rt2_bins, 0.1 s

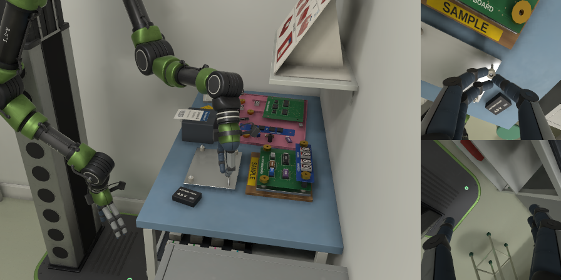R 146 -205 602, 26 -13 -96, 70 -65 28, 126, tips 0 -75 146, 12 74 147, -12 74 147. L 513 -206 869, -1 6 -100, 33 -94 -6, 1, tips 0 11 145, 12 -12 147, -12 -2 144. Base. Camera 598 -1119 1503, -12 85 -51, 99 15 2

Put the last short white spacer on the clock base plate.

0 128 128 128 128 128 128 0 128 128 128 128 128 128 128 128 128 128 128 124 128 128 128 255 128 128 128 128 128 128 128 128 128 128 128 128
